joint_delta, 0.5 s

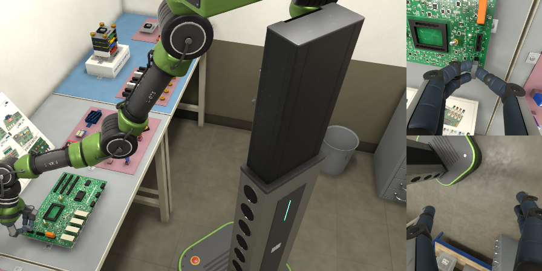R joints 35 19 32 -4 -109 -6, 293 -377 800, -26 18 -95, 83 -46 -31, 126, tips 0 -75 146, 12 74 147, -12 74 147. L joints 64 25 55 -31 -70 -104, 284 718 923, 10 -11 -99, -66 74 -15, 2, tips 0 9 144, 12 -10 146, -12 -10 146. Torso joints 835. Base. Camera -585 657 2000, 57 -43 -70, -58 -81 2

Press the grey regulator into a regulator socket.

Ri500500500m500500500 L499505475496516511498t500475485i500522488m500523488 B500500500
